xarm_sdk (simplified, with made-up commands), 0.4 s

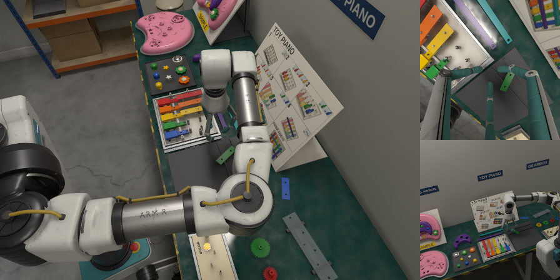R 536 20 71, 0 5 -100, 17 -98 -5, 42, tips 0 -28 200, 24 14 200, -24 14 200. Base. Camera 304 -490 812, 22 54 -82, 90 -44 -5
arm.set_servo_cartesian([535.5, 19.8, 71.1, -177.0, -0.6, 9.7])
arm.set_gripper_position(206)
arm.move_thumb(0.0, -27.8, 199.9)
arm.move_index(23.8, 14.1, 199.9)
arm.move_middle(-23.7, 14.0, 199.6)
base.move(0.0, 0.0, 0.0)

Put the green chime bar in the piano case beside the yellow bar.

arm.set_servo_cartesian([546.4, -55.8, 45.1, -179.2, 0.3, 20.0])
arm.set_gripper_position(209)
arm.move_thumb(0.0, -28.1, 199.9)
arm.move_index(23.8, 14.2, 199.8)
arm.move_middle(-23.9, 14.2, 199.7)
base.move(0.0, 0.1, 0.0)
